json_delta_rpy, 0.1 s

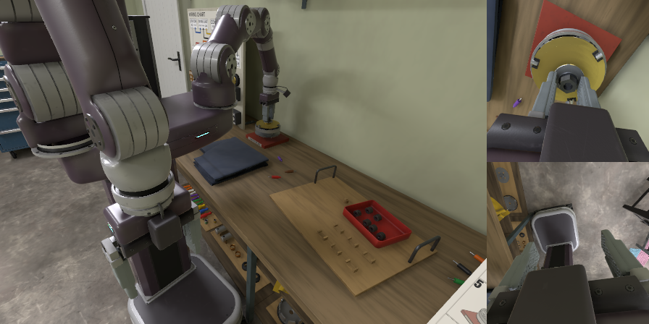R 375 -170 236, 0 0 -100, 0 -100 0, 94. L -111 645 122, 0 0 -100, -5 100 0, 33. Base. Camera 627 -252 555, -61 60 -51, 70 72 1

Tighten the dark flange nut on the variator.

{"left": {"rotation": {"roll": 0.0, "pitch": 0.0, "yaw": -0.1}, "grip": 0.00}}
